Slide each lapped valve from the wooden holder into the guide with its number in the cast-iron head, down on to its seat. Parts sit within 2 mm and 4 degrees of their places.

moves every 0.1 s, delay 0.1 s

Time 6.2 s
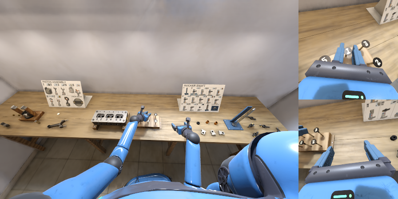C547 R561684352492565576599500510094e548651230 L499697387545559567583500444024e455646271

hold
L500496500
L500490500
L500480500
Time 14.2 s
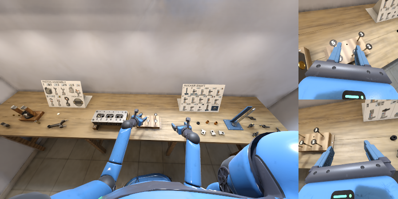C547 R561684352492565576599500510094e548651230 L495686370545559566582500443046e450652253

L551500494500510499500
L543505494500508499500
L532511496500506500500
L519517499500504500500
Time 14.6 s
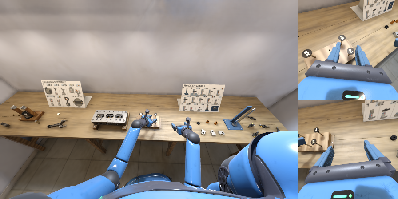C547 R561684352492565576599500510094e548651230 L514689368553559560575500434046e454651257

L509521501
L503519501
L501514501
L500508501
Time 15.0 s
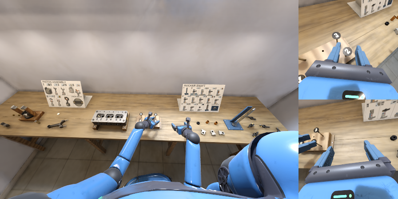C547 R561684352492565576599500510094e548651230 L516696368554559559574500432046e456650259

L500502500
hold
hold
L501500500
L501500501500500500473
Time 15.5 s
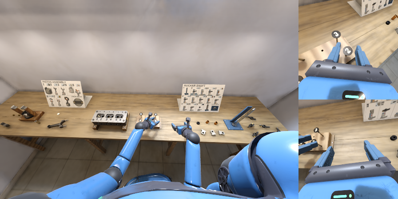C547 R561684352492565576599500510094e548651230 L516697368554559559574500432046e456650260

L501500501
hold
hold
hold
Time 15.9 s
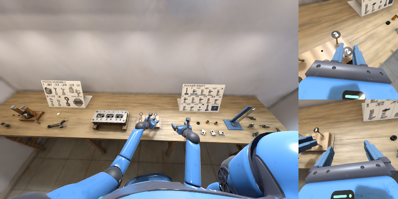C547 R561684352492565576599500510094e548651230 L517698369554559559574500432029e456650260

hold
L500498500
L500492500
L500484500
L500471500
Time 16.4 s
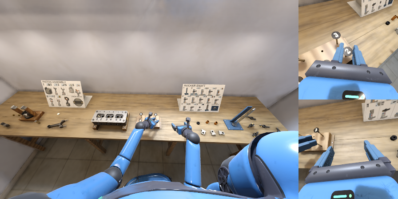C547 R561684352492565576599500510094e548651230 L517696369554559559574500432029e456650260

L499459500
L493451500500499500500
L485450502500497500500
L470461504500494500500
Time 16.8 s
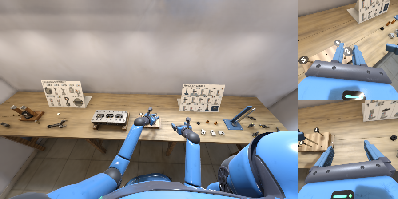C547 R561684352492565576599500510094e548651230 L515677369554559560575500433029e455650259

L455474507500491500500
L447487507500490500500
L443496507500489500500
L442500507500488500500
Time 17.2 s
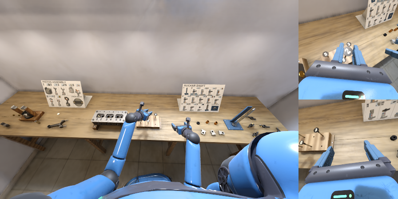C547 R561684352492565576599500510094e548651230 L495667371545559567583500444029e450651256

L443501507500488500500
L443500507500488500500
L443500507500488500500
L442501507500488501500
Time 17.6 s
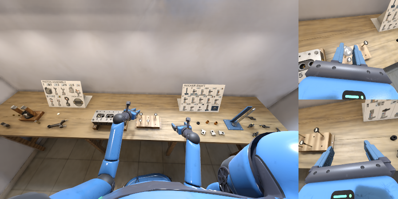C547 R561684352492565576599500510094e548651230 L472667374535559573591499457029e447652254

L442500507500488501500
L442500506500488500500
L443500506500488500500
L443500506500488501500
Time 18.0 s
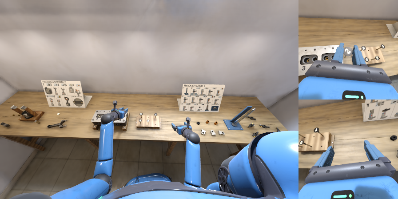C547 R561684352492565576599500510094e548651230 L447667376521560578597500474029e444652254

L442499506500488501500
L442499506501488500500
L443500506500488500500
L444500506500488500500
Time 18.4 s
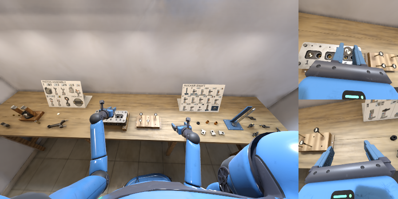C547 R561684352492565576599500510094e548651230 L418667379505559580600500494029e438651259

L445500505500489501500
L453503504500491501500
L464507503500494500500
L477509502500497500500
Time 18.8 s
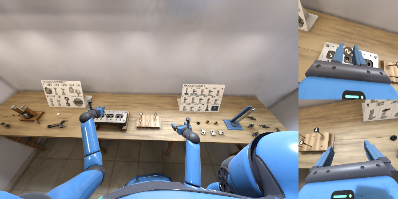C547 R561684352492565576599500510094e548651230 L396668381493559580600500509029e433648263

L487509501
L494506500
hold
L500499500500499500500
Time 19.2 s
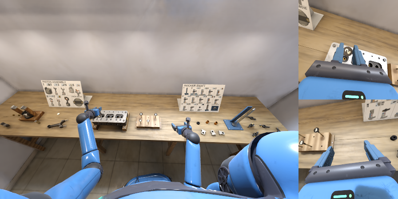C547 R561684352492565576599500510094e548651230 L390672381492559580599500510029e432648264

hold
hold
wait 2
L501500499
hold
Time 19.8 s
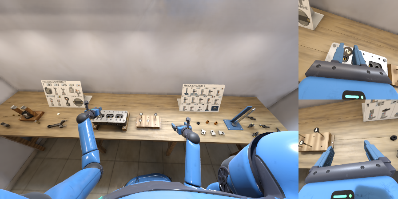C547 R561684352492565576599500510094e548651230 L390671382491559580599500511029e432648264

L501499500
hold
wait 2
L500503499
L500508499500500501500
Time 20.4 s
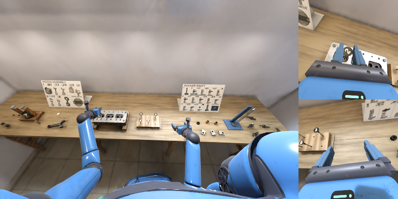C547 R561684352492565576599500510094e548651230 L390672381491559580599500511029e432648264

L500513499
L500516500
L500514500
L500512499
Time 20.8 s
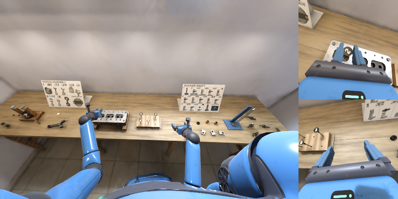C547 R561684352492565576599500510094e548651230 L390678381491559580599501511029e432648263

L500510499
L500510500
L500514500
L500518500
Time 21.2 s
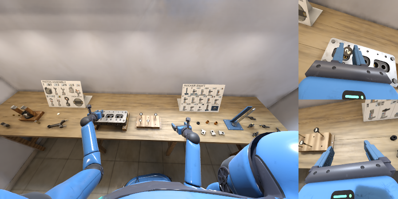C547 R561684352492565576599500510094e548651230 L390683381491559580599501511029e432648263

L500520500
L500520500
L500516499
L500509499500500500511
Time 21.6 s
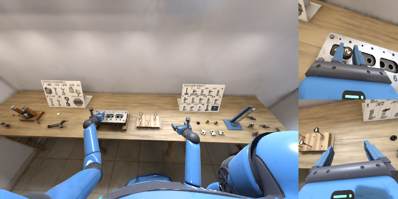C547 R561684352492565576599500510094e548651230 L390692381491559580599501511029e432648263

L500504500
hold
hold
hold
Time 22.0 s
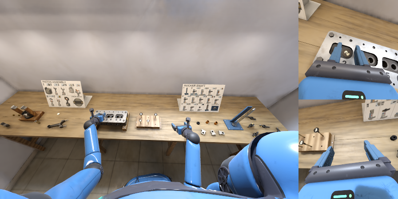C547 R561684352492565576599500510094e548651230 L390693381491559580599501511040e432648264

hold
L501494499
L504487500500501500500
L516483500500503500500
L530483501500506500500
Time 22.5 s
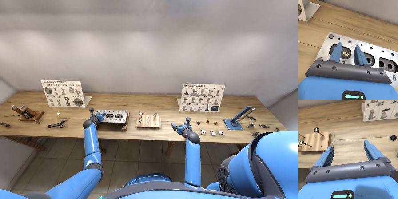C547 R561684352492565576599500510094e548651230 L392690381492559580599501510040e432648263

L543489502500508500500
L552496502500509500500
L555499501500510500500
L555500501500511499503
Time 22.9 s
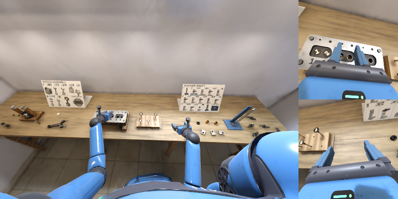C547 R561684352492565576599500510094e548651230 L412686382501559580600501498040e437650260

L555500502500511499500
L554500502501510500500
L554500501501510500500
L555500501500511499500
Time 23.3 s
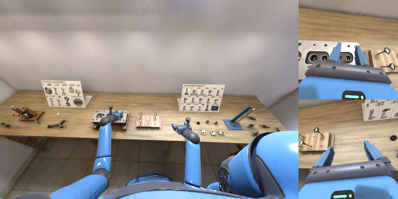C547 R561684352492565576599500510094e548651230 L436686383514559579598501482043e442651258

L555499501500511499500
L555499501500510500500
L555500501500510500500
L555500500500511500503
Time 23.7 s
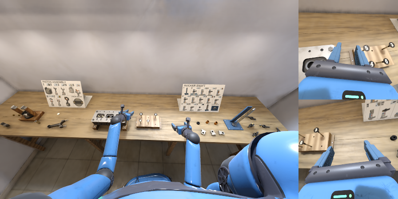C547 R561684352492565576599500510094e548651230 L461686384526559576594501467043e446651259

L554500500500511499500
L554499501500511499500
L554499501500511500500
L554500500500510500500
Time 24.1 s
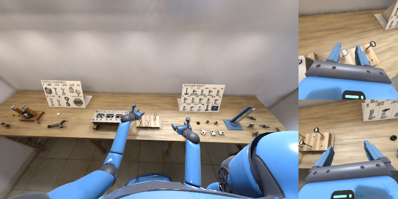C547 R561684352492565576599500510094e548651230 L485686384539559571588500452046e450650263

L554500500500510500500
L553500500500510500500
L544504500500508499500
L533510500500506499500
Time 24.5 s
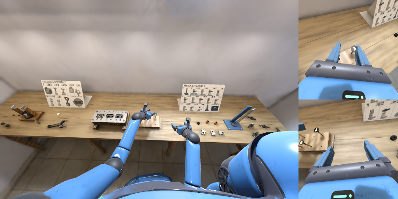C547 R561684352492565576599500510094e548651230 L509687385549559564580501439046e456647270

L520517501500504500500
L509520502
L503519502
L502514502
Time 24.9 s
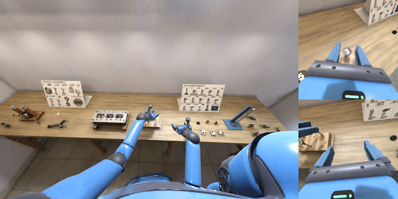C547 R561684352492565576599500510094e548651230 L517694385552559562577500436046e460644275

L501508500
hold
hold
hold
L500500501
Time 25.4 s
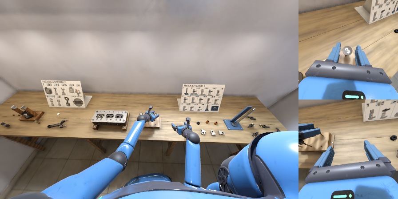C547 R561684352492565576599500510094e548651230 L517697386552559562577500436046e461643276

L500499502500500500474
hold
hold
hold
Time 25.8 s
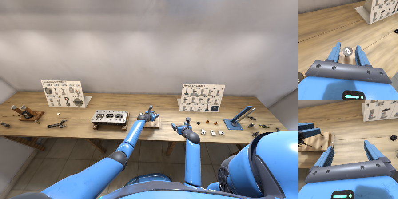C547 R561684352492565576599500510094e548651230 L517697386552559562577500436044e461643277

L500500500
hold
L500499500
L500493500
L500484500
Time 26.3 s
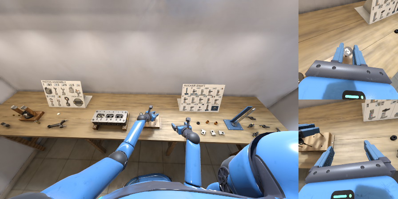C547 R561684352492565576599500510094e548651230 L517697386552559562577500436029e461643277

L501471500
L499459499
L493451499500499500500
L485451500500497500500
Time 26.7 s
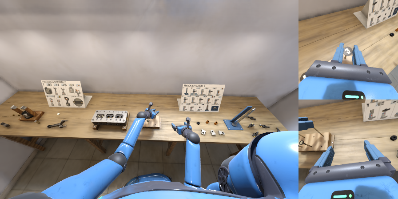C547 R561684352492565576599500510094e548651230 L517685386552559562577500436029e460644274

L469461500500494500500
L454475499500492500500
L447487499500491499500
L443496499500489500500
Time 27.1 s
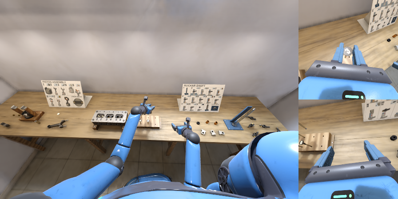C547 R561684352492565576599500510094e547651230 L501667385545559567583500444029e454647269

L442500499500489500500
L442500498500489500500
L443500498500488500500
L443500498500488500500
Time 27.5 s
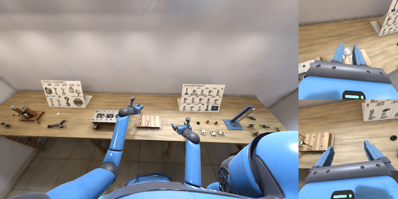C547 R561684352492565576599500510094e548651230 L479667385535559573590500456029e449649264

L443500499500489500500
L442501498500489501500
L442500498500489501500
L443500498500489500500
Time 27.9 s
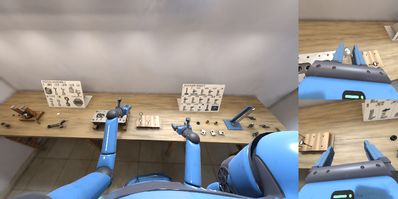C547 R561684352492565576599500510094e548651230 L453667384522559578596500473029e445650260

L443500498500489500500
L443500497500489500500
L443500497500489500500
L445500498500489501500
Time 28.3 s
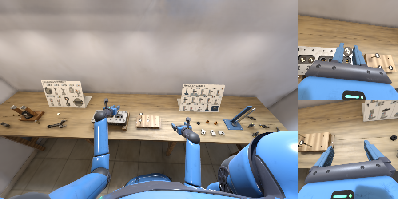C547 R561684352492565576599500510094e548651230 L428667382510559580599499489029e440650260

L454503498500491501500
L465508498500494500500
L476510499500497500500
L486509499
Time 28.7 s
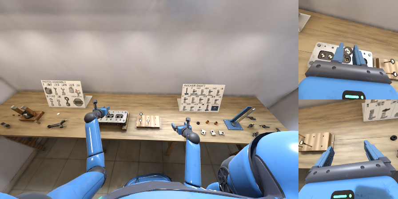C547 R561684352492565576599500510094e548651230 L407669381499559581600500501029e437650261

L494505499
hold
hold
hold
L500503500500499501500
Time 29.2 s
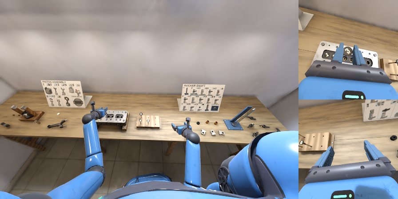C547 R561684352492565576599500510094e548651230 L403672381498559581600500502029e435650261

L500507499
L501512499
L501516499
L500515499
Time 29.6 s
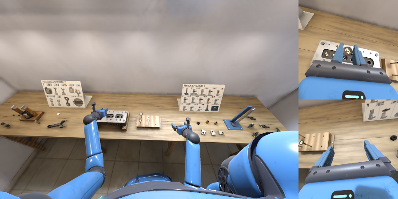C547 R561684352492565576599500510094e548651230 L403676381497559581600501503029e436650260

L500512500
L500510500
L500510500
L500514499
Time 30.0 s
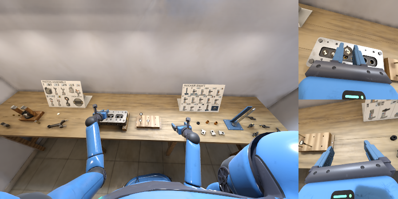C547 R561684352492565576599500510094e548651230 L403681381497559581600501503029e436650260

L500519499
L500521499
L500520500
L500515500
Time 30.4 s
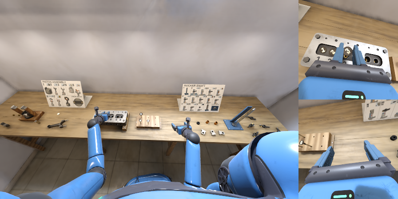C547 R561684352492565576599500510094e548651230 L403689381497559581600501503029e436650260

L500510500501501501510
hold
L500501500500500500500
hold
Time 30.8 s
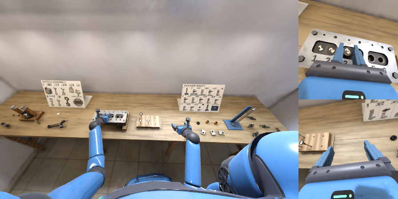C547 R561684352492565576599500510094e548651230 L403693381497558581600501502029e436650260

hold
hold
hold
hold
L501493499
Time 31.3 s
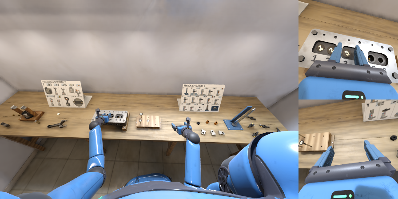C547 R561684352492565576599500510094e548651230 L403694381497558581600501503039e436650260

L504487499
L516483497500503500500
L530482495499506500500
L543488493499509500500
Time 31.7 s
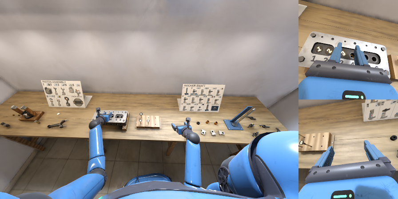C547 R561684352492565576599500510094e548651230 L408688380500559581600501499039e437650258

L552496492500511500500
L555499492500511500500
L555500491499511499500
L555500491499511499500
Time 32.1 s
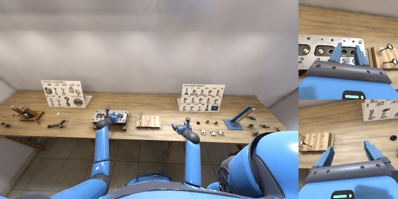C547 R561684352492565576599500510094e548651230 L434686376514560579598501482039e443652252

L555500491500512500500
L555500490500512500500
L554500490499511499503
L555500491499511499500
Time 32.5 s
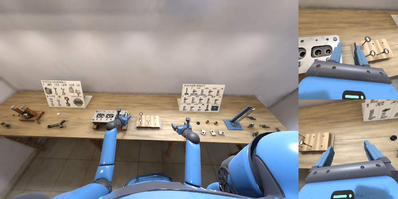C547 R561684352492565576599500510094e548651230 L459686372527560575594501466039e446653248

L553501491499511500500
L545505492499510500500
L535510495500508499500
L521517499
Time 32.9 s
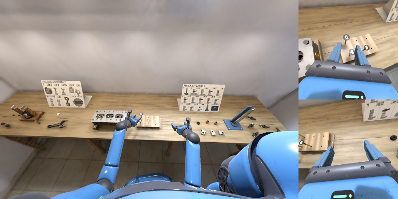C547 R561684352492565576599500510094e548651230 L477688369537561570589500453042e447653248

L509521501500502500500
L504519501
L501515501
L500508501
